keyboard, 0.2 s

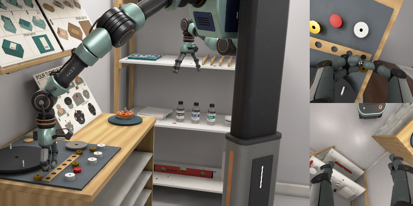R 183 368 2181, 0 100 0, -86 0 -51, 126, tips 0 -75 146, 12 74 147, -12 74 147. L -329 555 1256, 2 100 -2, 1 -2 -100, 5, tips 0 12 129, 12 -11 131, -12 -10 130. Base. Camera 595, 1 25 97, 100 -3 0

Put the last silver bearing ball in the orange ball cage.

L> d11 r4 w36 k2 q4 l2 x5 thumb 0 -1 0 index 0 1 -1
